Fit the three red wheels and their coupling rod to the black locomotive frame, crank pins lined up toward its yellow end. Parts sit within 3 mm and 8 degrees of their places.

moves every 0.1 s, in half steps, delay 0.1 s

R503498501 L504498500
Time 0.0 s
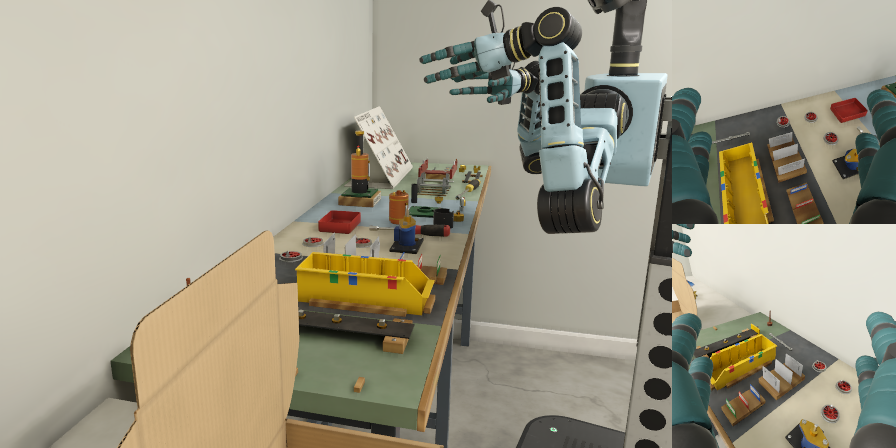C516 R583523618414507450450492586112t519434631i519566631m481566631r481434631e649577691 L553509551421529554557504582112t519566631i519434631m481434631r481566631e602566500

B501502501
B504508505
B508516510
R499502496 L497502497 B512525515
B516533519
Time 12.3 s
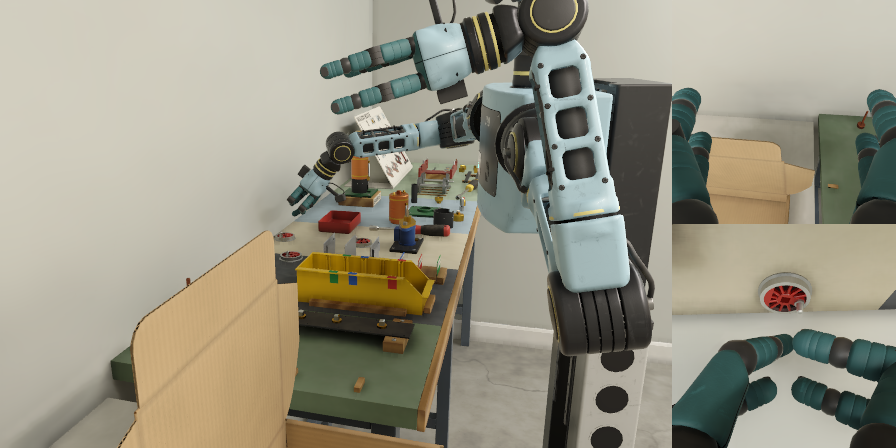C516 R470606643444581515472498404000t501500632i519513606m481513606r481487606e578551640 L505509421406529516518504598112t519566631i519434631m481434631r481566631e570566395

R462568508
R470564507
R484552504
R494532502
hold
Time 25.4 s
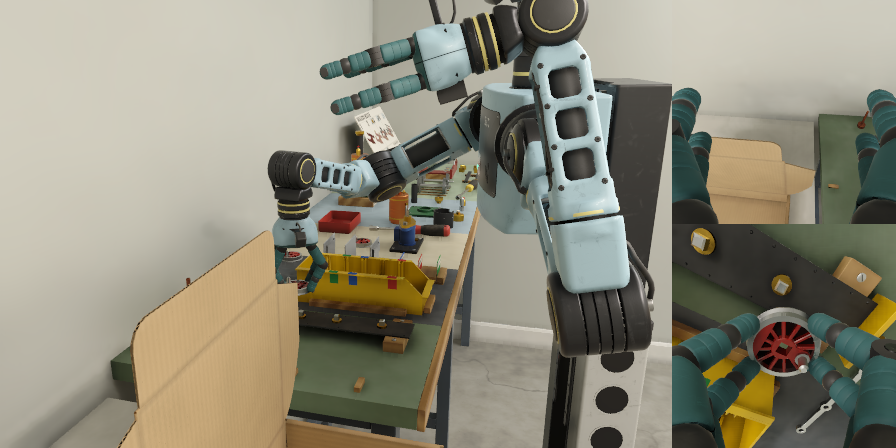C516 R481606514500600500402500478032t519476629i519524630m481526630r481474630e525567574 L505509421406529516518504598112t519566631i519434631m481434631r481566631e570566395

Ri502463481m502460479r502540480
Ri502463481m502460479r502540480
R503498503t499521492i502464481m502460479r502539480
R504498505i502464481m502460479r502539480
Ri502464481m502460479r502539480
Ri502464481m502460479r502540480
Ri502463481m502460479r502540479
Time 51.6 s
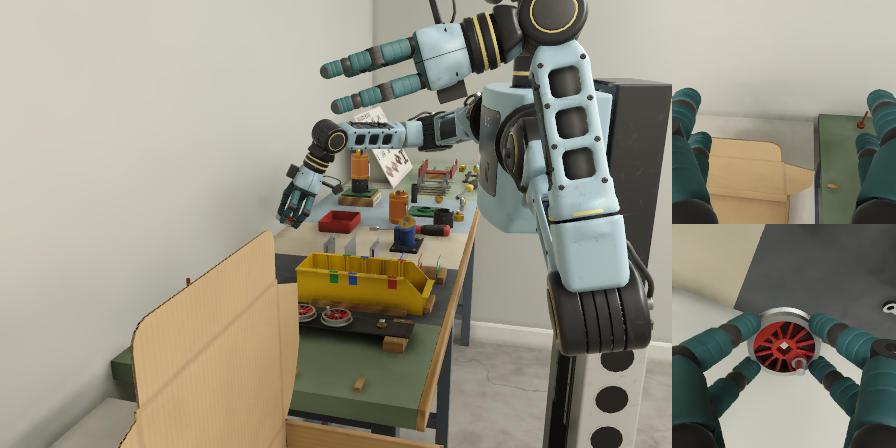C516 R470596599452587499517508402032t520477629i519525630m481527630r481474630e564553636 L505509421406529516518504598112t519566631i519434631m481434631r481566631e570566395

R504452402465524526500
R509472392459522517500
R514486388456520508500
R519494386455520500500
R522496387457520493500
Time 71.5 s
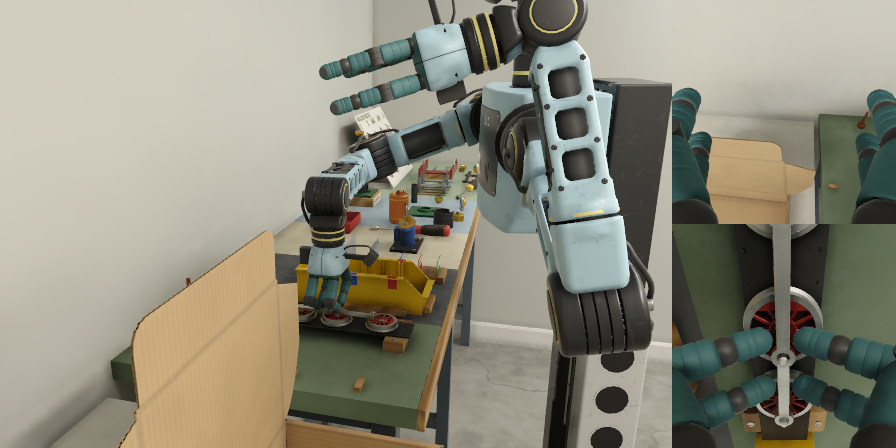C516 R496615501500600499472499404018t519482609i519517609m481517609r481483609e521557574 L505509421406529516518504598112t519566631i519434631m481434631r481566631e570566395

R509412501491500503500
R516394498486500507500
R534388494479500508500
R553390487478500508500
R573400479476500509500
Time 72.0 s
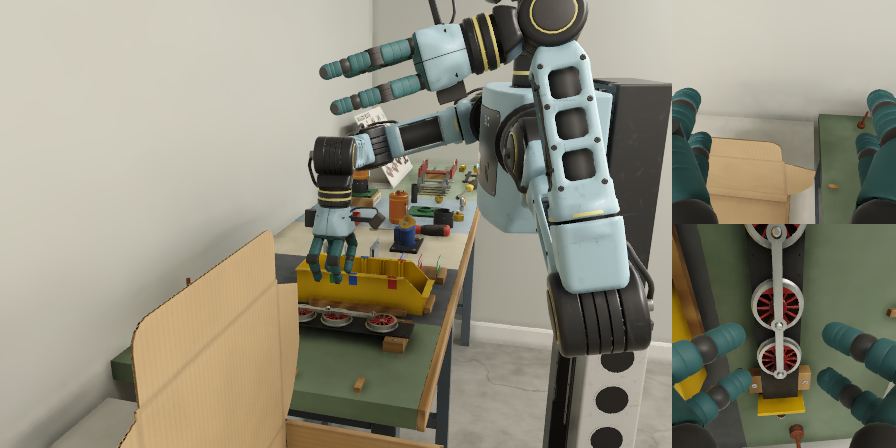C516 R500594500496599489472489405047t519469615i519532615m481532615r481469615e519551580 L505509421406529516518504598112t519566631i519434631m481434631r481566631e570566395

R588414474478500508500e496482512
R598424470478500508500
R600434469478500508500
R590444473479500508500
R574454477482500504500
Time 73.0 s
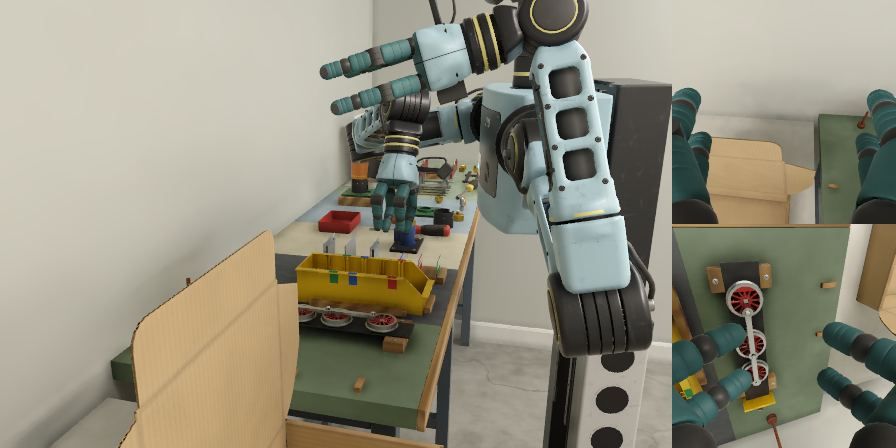C516 R524575491488595470473468409047t519469615i519532615m481532615r481469615e518548579 L505509421406529516518504598112t519566631i519434631m481434631r481566631e570566395

hold
hold
hold
hold
hold
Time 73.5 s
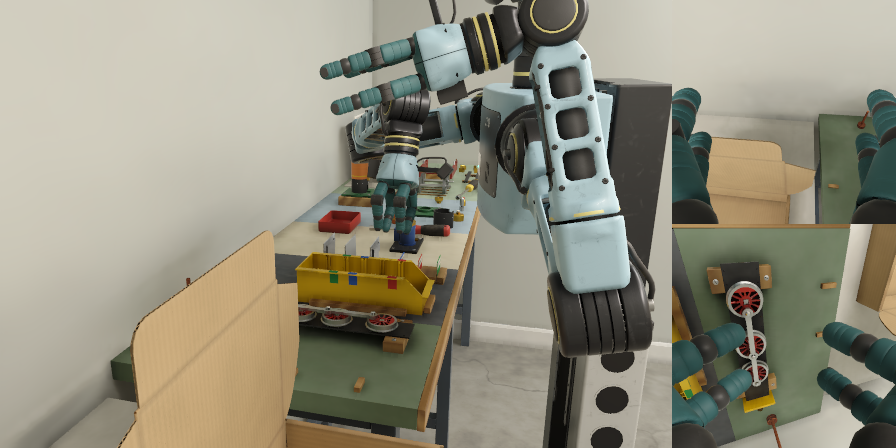C516 R524575491488595470473468409047t519469615i519532615m481532615r481469615e518548579 L505509421406529516518504598112t519566631i519434631m481434631r481566631e570566395

hold
hold
hold
hold
hold
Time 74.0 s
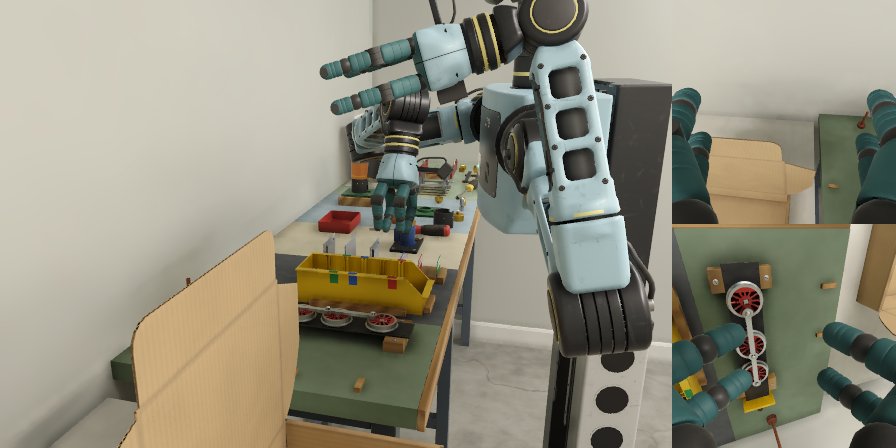C516 R524575491488595470473468409047t519469615i519532615m481532615r481469615e518548579 L505509421406529516518504598112t519566631i519434631m481434631r481566631e570566395

done
